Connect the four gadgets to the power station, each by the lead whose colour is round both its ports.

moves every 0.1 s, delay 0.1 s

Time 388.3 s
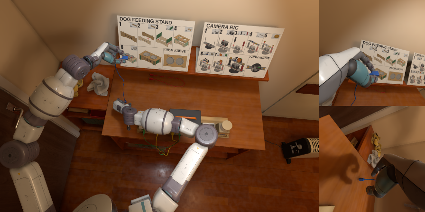C568 R438830391522577560406500535024t521527653i522589655m509554593e557765315 L447718408573567510511503401002t527458653i530426655m509444579e344727292

R494509507499510500500
R489515511499516500500
R487518514499519500500
R485521514500521500500
R486520515500522501500
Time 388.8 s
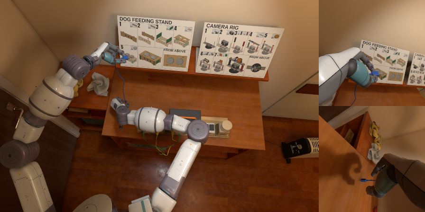C568 R434837396535578553416500555024t521527653i522589655m509554593e547768322 L447718408573567510511503401002t527458653i530426655m509444579e344727292

R490520513500518501500e464510518
R496519512500513500500
R501515510501507500500
R504512507500503500500
R505507504
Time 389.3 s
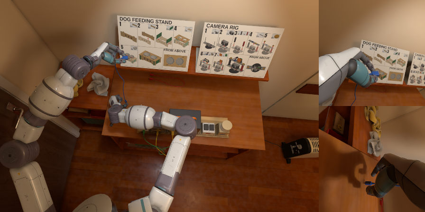C568 R432846401546578543432500573024t521527653i522589655m509554593e533773330 L447718408573567510511503401002t527458653i530426655m509444579e344727292

hold
hold
hold
hold
R502502501502500499500t500503500i500496500
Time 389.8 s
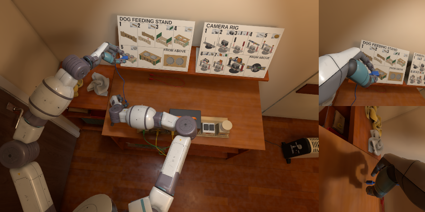C568 R433847402546578542432500573024t521527653i522589655m509554593e533774330 L447718408573567510511503401002t527458653i530426655m509444579e344727292

R504503502t500505500i500494500
R505505502503500499500i500494500
R504503503503499499500t500504500i501494500
R503503501t500504500i501494500
Rt500504500i501494500
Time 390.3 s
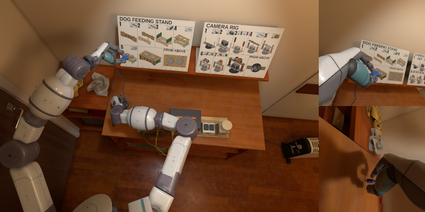C568 R434848403547575546432498573014t521533653i523581655m509554593e534775329 L447718408573567510511503401002t527458653i530426655m509444579e344727292

Rt500504500i501494500
Rt500504500i501494500
Rt500504500i501494500
Rt500504500i501494500
Rt499504500i500494500
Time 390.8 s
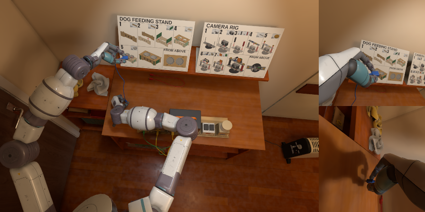C568 R435849403547575546431498573004t522539653i525572655m509554593e534775329 L447718408573567510511503401002t527458653i530426655m509444579e344727292

Rt499505500i500494500
Rt500503499i500496498
Rt501507498i501492497m500500497
Rt502512496i502489495m500499496
Rm500499496
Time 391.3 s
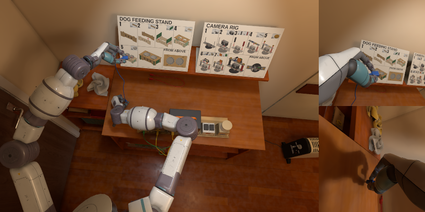C568 R435849403547575546431498573000t521541653i525568655m509554591e534775329 L447718408573567510511503401002t527458653i530426655m509444579e344727292

Rt502513497i502488496m500500496
Rm500500496
Rt502512497m500500496
Rm500500496
hold
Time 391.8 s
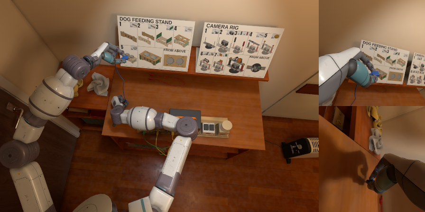C568 R435849403547575546431498573000t521542653i524568655m509554585e534775329 L447718408573567510511503401002t527458653i530426655m509444579e344727292

Rm500500496
R501500500
hold
Rm500501498
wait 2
R500493500 L499502500
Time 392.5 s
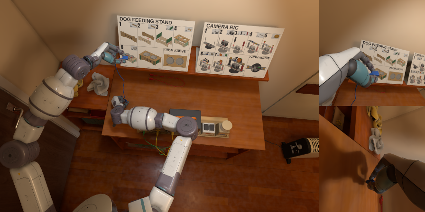C568 R435849403547575546431498573000t521542653i524568655m509555579e535775329 L447718408573567510511503401002t527458653i530426655m509444579e344727292

R500485500e501490500 L498504500499501501500
R499473498e503485499 L497505501
R499465494500499500500e504482498 L497505501i499527488
R498456486499497500500e509480495 L496505501500500501500
R497451479498495500500e513479493 L496507501i501526489
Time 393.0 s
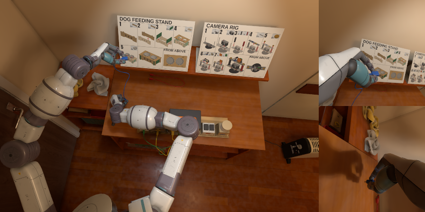C568 R435839402547575546431498572000t521542653i524568655m509555579e536770328 L446720409573568509510503400002t527458653i527426655m509444579e344728292

R495448476498494501500e513475492 L496507501499501501500t502476492i504524491
R495449474498494500500 L496510502499502501500
R495448475498495500500 L494511503499502502500
R495449475497495500500e508477493 L493514503t500477492e497504501
R495449475497494500500e507475492 L492515503499501502500e496504500
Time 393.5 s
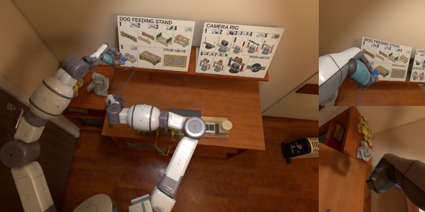C568 R432814391542577549424500565000t521542653i524568655m509555579e542759325 L444725409572570507508502400002t530458653i524426655m509444579e343730293

R496448475497494500500e506475492 L491515503499502503500e497507501
R496448474498495500500e504477493 L491516503499502503500t499477492i504525490e497507501
R495449475497495500500e503476493 L491518504499502503500
R495449475495494501500e502478493 L491519504499502503500
R495449477492494503500e504479492 L490518504499502503500
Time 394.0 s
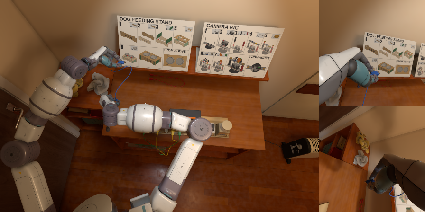C568 R429788378536579550418502557000t521542653i525568655m509555579e545747321 L440733411569573504505500400002t528458653i524426655m509444579e341733293

R497454480486494507500 L490517504499502502500t499477492i505525490
R498460484480495509500 L491518503499502502500
R499467488477496511500 L491518504499502503500
R499471490476496511500 L491518504499502503500i503526489
R500474491476496511500 L491516504499502503500
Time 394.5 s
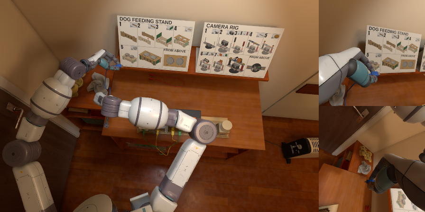C568 R427765367520594528412504547000t521542653i524568655m509555579e547741317 L434743413565576500501499400002t524458653i527426655m509444579e340739294

R499474491476496510500t503512497m500501500e497500502 L492514503499502502500
R499475492476496509500e494500504 L493512503499502502500t505477492i498527488
R499476492476497509500e492500505 L494511502
R499481493479497507500 L495509502499501502500
R499485495484498505500 L496508502t508477492
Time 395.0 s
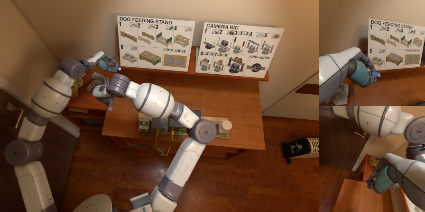C568 R426754361504600493409506540000t521542653i525568655m509556579e546742318 L431749414562578497498497400001t522457653i532427655m509444579e339742295

R499491497491499503500
hold
R500500500
hold
Lt509477491i497527487
